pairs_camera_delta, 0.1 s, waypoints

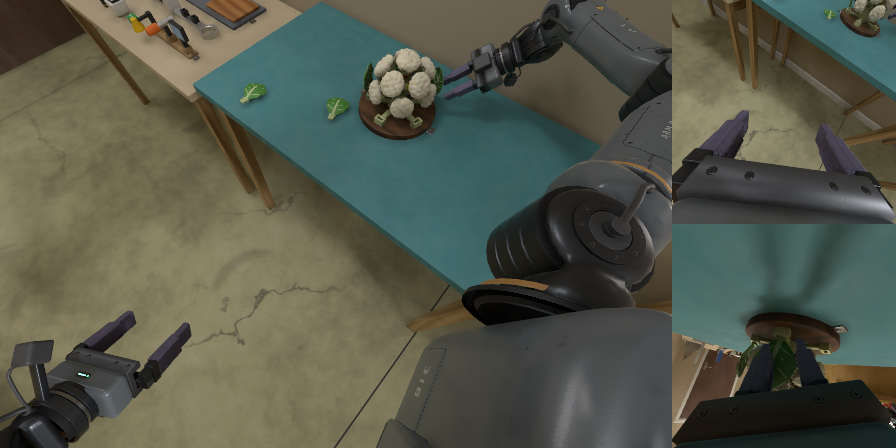R 307 -373 758, -73 17 66, 14 98 -10, 34. L -297 170 453, 19 -39 90, 98 14 -14, 94. Base. Camera 608, 0 -41 -91

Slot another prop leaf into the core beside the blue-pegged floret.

R: position x=+17 y=-4 z=-6 rotation rx=-0.1 ry=-0.9 rz=+0.0 grip=+40 | L: position x=+0 y=-1 z=+0
